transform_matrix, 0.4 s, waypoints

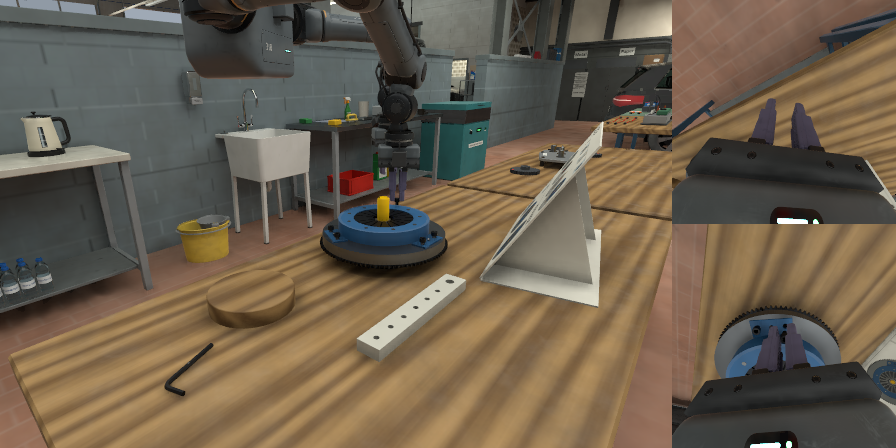R 412 -109 961, 0 0 -100, 99 13 0, 11. L 365 122 977, -1 0 -100, 92 38 0, 25. Base. Camera 484 -1049 1218, -22 92 -33, 97 23 -2
right matrix: -0.129 0.992 -0.003 0.412 0.992 0.129 -0.001 -0.109 -0.001 -0.004 -1.000 0.961; gripper: 0.011
left matrix: -0.380 0.925 -0.005 0.365 0.925 0.380 0.000 0.122 0.002 -0.005 -1.000 0.977; gripper: 0.025
base: 0.000 0.000 0.000

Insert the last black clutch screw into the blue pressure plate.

right matrix: -0.076 0.997 -0.002 0.413 0.997 0.076 0.001 -0.110 0.001 -0.002 -1.000 0.937; gripper: 0.001
left matrix: -0.389 0.921 -0.003 0.366 0.921 0.389 0.000 0.122 0.001 -0.003 -1.000 0.977
